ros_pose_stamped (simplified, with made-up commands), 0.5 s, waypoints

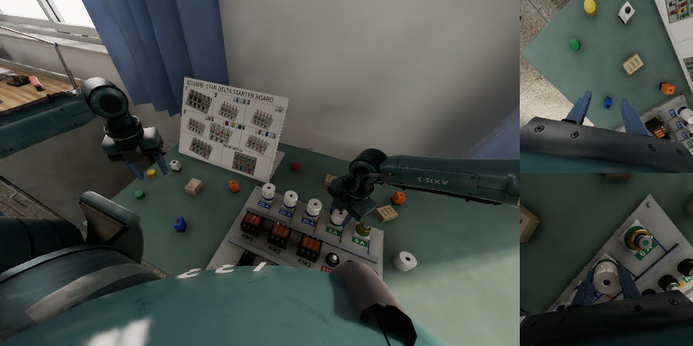R 465 -56 49, 0 0 -100, -58 -82 0, 38. L 302 448 171, 2 -1 -100, 65 -76 2, 52. Base. Head 25 47. Camera 102 33 550, 62 29 -73, 42 -91 0
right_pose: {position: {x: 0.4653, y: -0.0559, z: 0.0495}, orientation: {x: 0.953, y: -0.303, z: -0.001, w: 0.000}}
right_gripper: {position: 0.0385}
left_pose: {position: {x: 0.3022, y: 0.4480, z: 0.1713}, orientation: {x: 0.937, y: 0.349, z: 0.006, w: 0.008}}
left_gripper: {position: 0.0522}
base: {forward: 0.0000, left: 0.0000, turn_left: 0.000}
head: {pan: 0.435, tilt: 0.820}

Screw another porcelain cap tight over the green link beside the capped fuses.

right_pose: {position: {x: 0.4649, y: -0.0550, z: 0.0484}, orientation: {x: 0.948, y: -0.317, z: 0.000, w: 0.000}}
right_gripper: {position: 0.0525}
left_pose: {position: {x: 0.3022, y: 0.4482, z: 0.1710}, orientation: {x: 0.937, y: 0.349, z: 0.006, w: 0.008}}
base: {forward: 0.0000, left: 0.0001, turn_left: 0.000}
